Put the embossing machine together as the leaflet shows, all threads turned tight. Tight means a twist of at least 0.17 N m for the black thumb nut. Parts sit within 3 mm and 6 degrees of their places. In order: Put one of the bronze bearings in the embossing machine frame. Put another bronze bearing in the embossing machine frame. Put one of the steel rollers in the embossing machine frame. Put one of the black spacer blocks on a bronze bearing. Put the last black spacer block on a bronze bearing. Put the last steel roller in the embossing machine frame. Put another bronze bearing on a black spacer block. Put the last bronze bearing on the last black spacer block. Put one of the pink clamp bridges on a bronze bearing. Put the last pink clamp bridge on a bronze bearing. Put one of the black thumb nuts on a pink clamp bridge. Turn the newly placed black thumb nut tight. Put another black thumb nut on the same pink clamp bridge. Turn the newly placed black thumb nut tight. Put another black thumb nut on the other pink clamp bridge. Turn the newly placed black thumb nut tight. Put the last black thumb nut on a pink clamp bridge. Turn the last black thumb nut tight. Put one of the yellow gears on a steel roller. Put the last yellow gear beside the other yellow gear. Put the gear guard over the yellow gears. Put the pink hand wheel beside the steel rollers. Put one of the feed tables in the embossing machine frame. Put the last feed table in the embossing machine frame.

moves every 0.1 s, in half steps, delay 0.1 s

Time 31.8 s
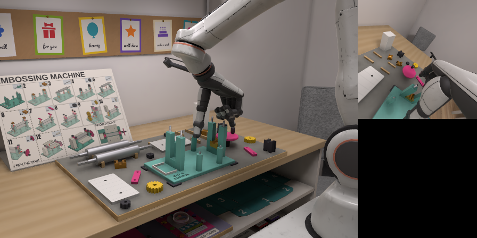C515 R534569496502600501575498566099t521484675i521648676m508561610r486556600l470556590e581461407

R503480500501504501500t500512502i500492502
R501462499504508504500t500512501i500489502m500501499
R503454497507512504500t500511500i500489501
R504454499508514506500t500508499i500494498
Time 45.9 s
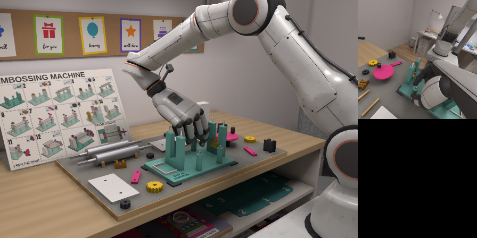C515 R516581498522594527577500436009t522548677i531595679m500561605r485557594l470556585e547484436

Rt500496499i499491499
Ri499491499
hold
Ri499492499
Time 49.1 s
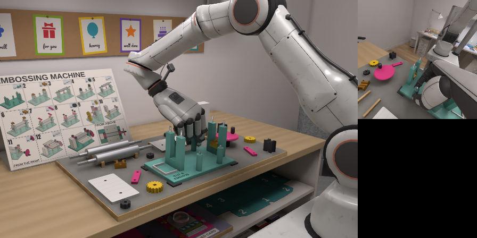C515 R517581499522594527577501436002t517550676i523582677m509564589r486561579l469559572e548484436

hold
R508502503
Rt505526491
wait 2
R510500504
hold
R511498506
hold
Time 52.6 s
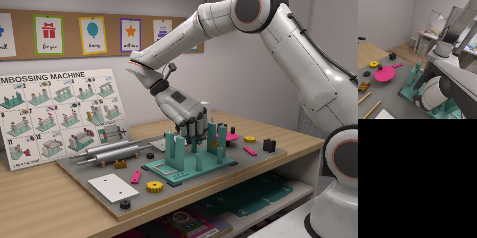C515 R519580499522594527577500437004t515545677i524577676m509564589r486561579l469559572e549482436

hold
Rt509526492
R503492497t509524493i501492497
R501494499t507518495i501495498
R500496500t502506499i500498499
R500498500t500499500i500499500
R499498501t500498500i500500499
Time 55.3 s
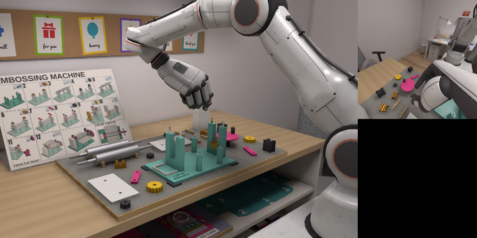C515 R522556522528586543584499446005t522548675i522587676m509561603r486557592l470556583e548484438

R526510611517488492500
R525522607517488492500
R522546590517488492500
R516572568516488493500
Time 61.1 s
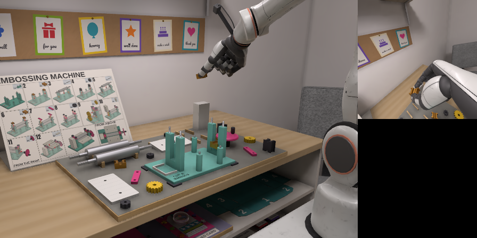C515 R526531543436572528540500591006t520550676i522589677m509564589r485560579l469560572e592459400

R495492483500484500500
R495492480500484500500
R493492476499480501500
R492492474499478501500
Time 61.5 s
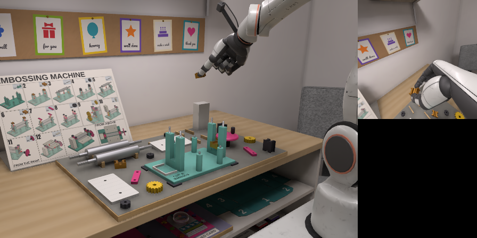C515 R525530539434572521530500596006t520550676i522589677m509564589r485560579l469560572e593459398

R491492470500474500500
R488494464500468500500
R484494457500460500500
R481494449500454500500
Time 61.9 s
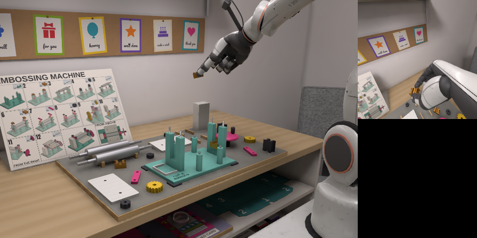C515 R523529532431572507511500599006t520550676i522589677m509564589r485560579l469560572e593459397

R477494439500446500500
R474496433499438501500
R472500430499436501500
R469500427499434501500
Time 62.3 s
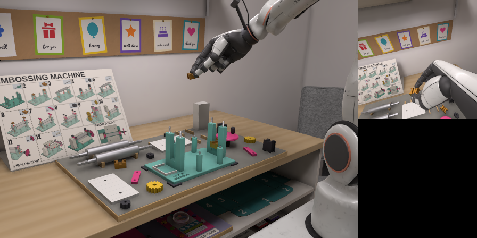C515 R518528518434572481472500596006t520550676i522589677m509564589r485560579l469560572e593459401

R469498424497434500500
R469500424497434500500
R466502424497434500500
R466504424497434500500
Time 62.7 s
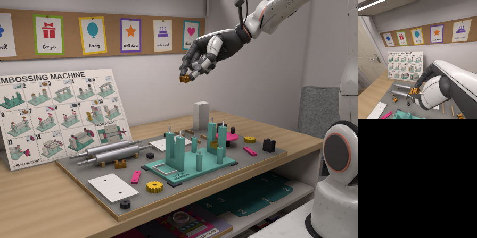C515 R511527500451573452430500572006t520550676i522589677m509564589r485560579l469560572e590460411

R465506423497434500500t500510497
R465510420497434500500
R466518422497434500500
R466528424499434499500
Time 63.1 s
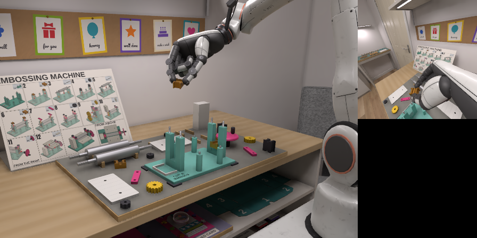C515 R505529482479573435405500530005t518550676i522589677m509564589r485560579l469560572e585463422

R469544436499436499500
R476560451497436497500
R486574480497436497500
R496578504499438499500
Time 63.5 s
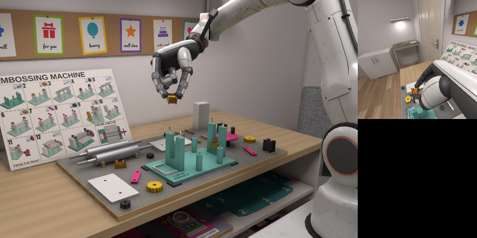C515 R500538468513573433402500481005t518550676i522589677m509564589r485560579l469560572e573470433

R501576513499442499500
R501566510499452499500
R501556507499466499500
R503542503499480499500t503510497
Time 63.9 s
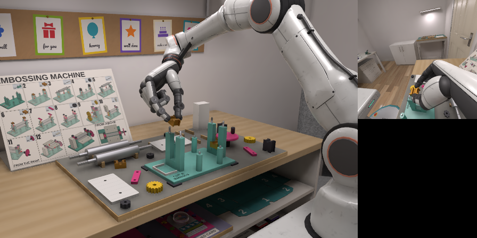C515 R501554471539573444418500442005t518550676i522589677m509564589r485560579l469560572e559484447

R503522500500492497500
hold
hold
hold
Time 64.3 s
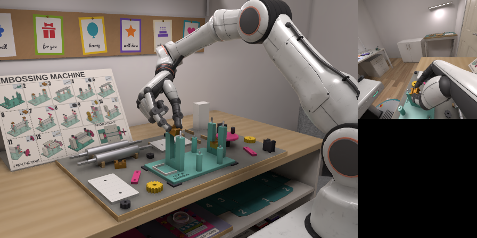C515 R501560471545572448424500435005t519550676i522589677m509564589r485560579l469560572e555489449

R503500500496502496500
R501504501489504488500
R500506503485506481500
R500506503482508478500
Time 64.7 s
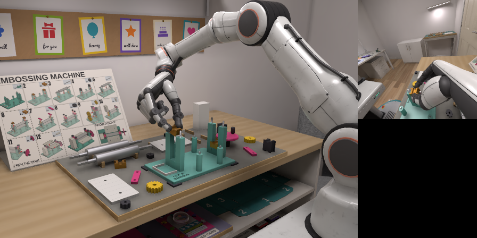C515 R501560471547568444423501436005t519550676i522589677m509564589r485560579l469560572e554491451

R501506501483508480500
R501506501485506484500
R501506499490504490500
R501506499
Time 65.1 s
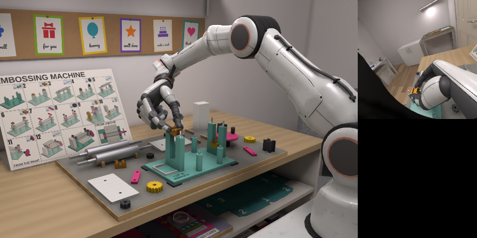C515 R501561472553553434420505440005t519550676i522589677m509564589r485560579l469560572e551499456

R503506497
R501508499
hold
hold
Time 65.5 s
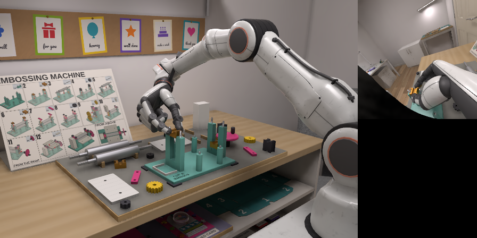C515 R501562471553552433420506441005t519550676i522589677m509564589r485560579l469560572e550500457

hold
R503516497
R503532497
R501544499
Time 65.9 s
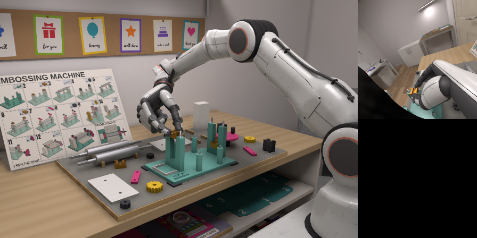C515 R501564471553552433420506441005t519550676i522589677m509564589r485560579l469560572e550500457

R501548499
R501548499
R503542500
R503530500
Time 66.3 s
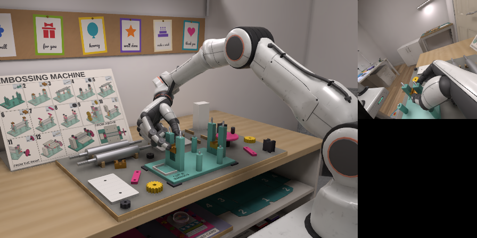C515 R501575471553551433420506441005t519550676i522589677m509564589r485560579l469560572e549505459

R503522500
hold
R501502499t502508498i501491498
R501498499t501504499i500495499
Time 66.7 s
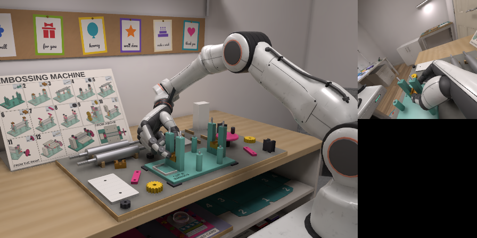C515 R501580471553551433420506441005t519550676i522589677m509564589r485560579l469560572e548507460

Rt501503499i500496499m500499502r500500501l500499501
Rt501502499i500497499l501499501
Rt500501500i500499500m500500501l500500501
Rt500501500i501500500m500501499r500500499l500501499
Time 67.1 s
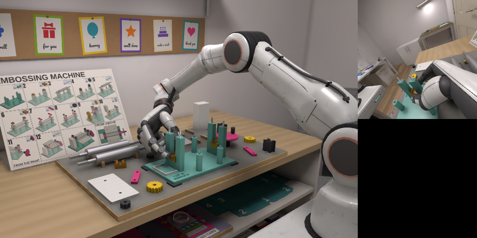C515 R501580471553552433420506441006t519549676i522590678m509563590r486560580l469559573e548507460

Rt500499500i500501500l500501499
Rt500498500i500502500
hold
hold
Rt501496500m500501504r500499502l501498504
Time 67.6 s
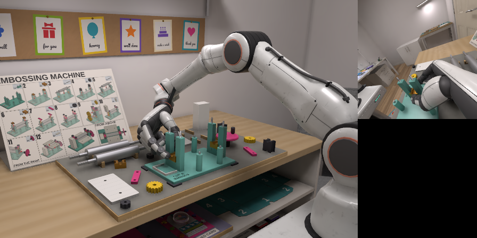C515 R501580471553552433420506441010t519547676i522592678m509564589r486560580l468560572e548507460

Rt502496500i500499500m500498509r500498509l502496507
Rt502496500i499498500m500495509r500499507l501498505
R501494499m500498509r500499504l501498506
R501474499m500502506r500500503l501499506
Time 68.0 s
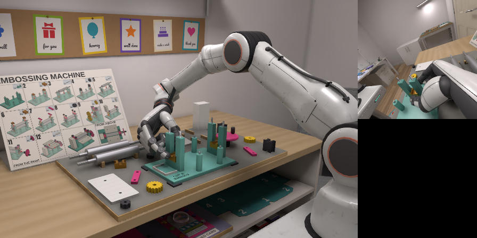C515 R501580471553552433420506441012t521543676i522592678m509561598r486558587l469557578e548507460

R501450499m500502505
R503436500r500500503
R503434500m500500503r500500503
R501440499m500500502r500500503l500500501
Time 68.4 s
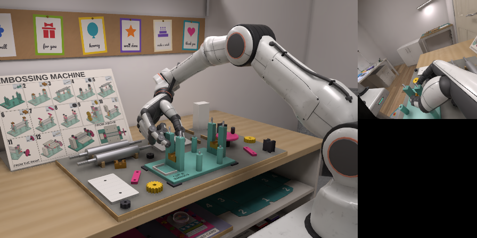C515 R501569471553552433420506441013t521542676i521591678m509562603r486558590l470556584e549503458

R501454499
R501476499r500499502
R501492499
hold
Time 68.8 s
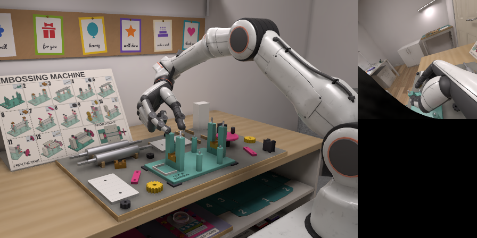C515 R501561472553552433420506441013t521542676i521591678m509562605r486557593l469556585e551499456

hold
hold
Rm499500501
R503500497i501500500
Re497490503
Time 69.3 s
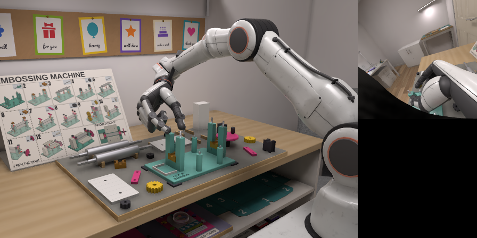C515 R501561471553552433420506441013t521542676i521591678m509562605r486557594l470556585e551499457

Re497484506
Re496480507
Re496480507
Re496480507
